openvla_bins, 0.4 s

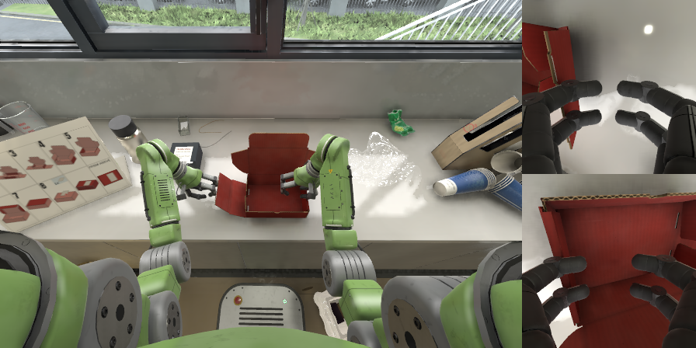R 121 67 760, -31 53 79, -95 -20 -24, 44, tips 18 -30 129, 18 31 130, -18 31 131, -18 -31 130. L -195 70 776, 47 50 73, -88 24 40, 14, tips 19 15 130, 18 -15 130, -18 -16 130, -18 15 130. Base. Head 1 56. Camera 749, 0 -56 -83

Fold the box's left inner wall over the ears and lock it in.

128 128 128 128 128 128 100 128 127 129 128 128 128 128 128 128 128 127 128 129 128 128 128 128 128 29 128 128 128 128 128 128 128 128 128 128 128 128 128 128 128 128 128
